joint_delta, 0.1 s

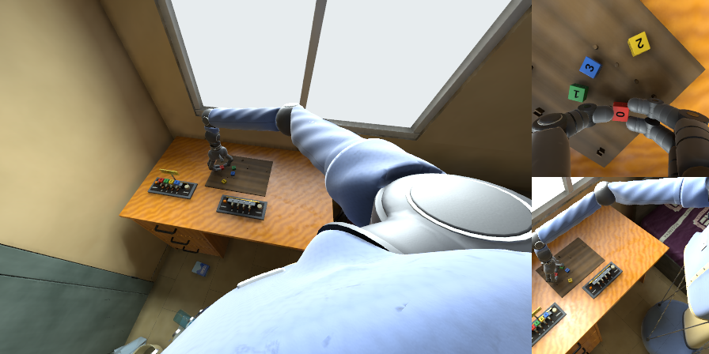R joints 68 22 -87 60 -74 -15 39, 901 -162 788, 0 0 -100, 8 100 0, 19, tips 0 -21 158, 15 20 160, -15 20 160. Torso joints 859. Base. Head -30 53. Camera 124 -42 1666, 52 -30 -80, -50 -87 0

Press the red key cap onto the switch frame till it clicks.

R520536456605504515490485t500506498i500495498m500495498 B500500500
